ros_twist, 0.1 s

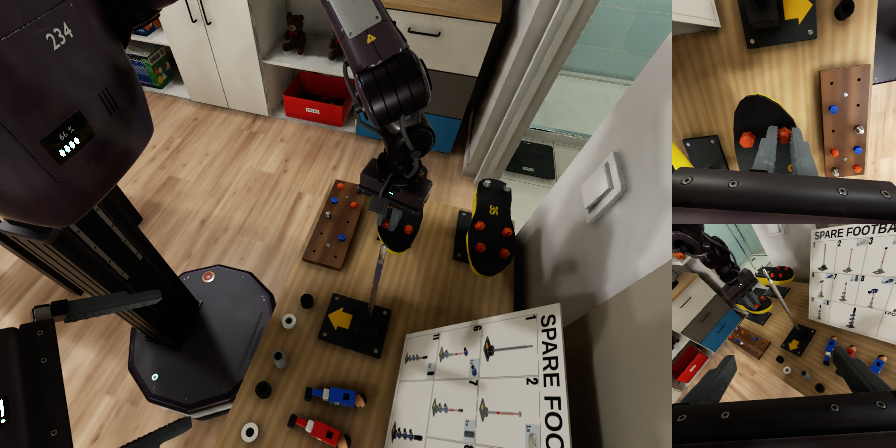R 370 -241 334, 53 64 -56, 56 -76 -33, 110. L 549 116 149, 0 0 -100, -96 28 0, 14. Base. Camera 550 -282 669, -15 57 -81, 97 25 0

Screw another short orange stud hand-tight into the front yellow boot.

right_twist: {linear: {x: 0.000, y: 0.000, z: 0.000}, angular: {x: 0.00, y: 0.00, z: 0.00}}
right_gripper: {position: 0.110}
left_twist: {linear: {x: 0.000, y: 0.000, z: 0.000}, angular: {x: 0.00, y: 0.00, z: -2.03}}
left_gripper: {position: 0.008}
cmd_vel: {linear: {x: 0.000, y: 0.000}, angular: {z: 0.00}}
